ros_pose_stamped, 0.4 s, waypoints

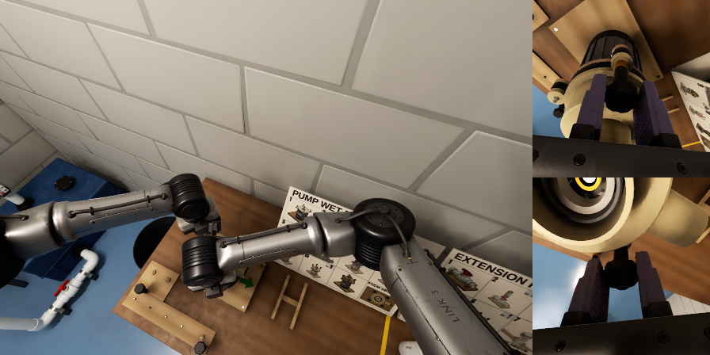R 348 113 241, 0 0 -100, 20 -98 0, 28. L 487 162 241, 0 0 -100, 40 -92 0, 29. Base. Camera 230 -1 876, 54 -1 -84, -2 -100 0
right_pose: {position: {x: 0.3483, y: 0.1133, z: 0.2412}, orientation: {x: 0.995, y: 0.098, z: -0.002, w: 0.000}}
right_gripper: {position: 0.0284}
left_pose: {position: {x: 0.4868, y: 0.1623, z: 0.2405}, orientation: {x: 0.979, y: 0.204, z: 0.000, w: 0.002}}
left_gripper: {position: 0.0287}
base: {forward: 0.0000, left: 0.0000, turn_left: 0.000}

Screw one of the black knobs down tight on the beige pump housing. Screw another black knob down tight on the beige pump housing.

right_pose: {position: {x: 0.3492, y: 0.1125, z: 0.2412}, orientation: {x: 0.935, y: -0.353, z: -0.003, w: -0.001}}
right_gripper: {position: 0.0197}
left_pose: {position: {x: 0.4868, y: 0.1615, z: 0.2404}, orientation: {x: 0.967, y: -0.254, z: -0.001, w: 0.001}}
left_gripper: {position: 0.0197}
base: {forward: -0.0001, left: 0.0000, turn_left: 0.000}
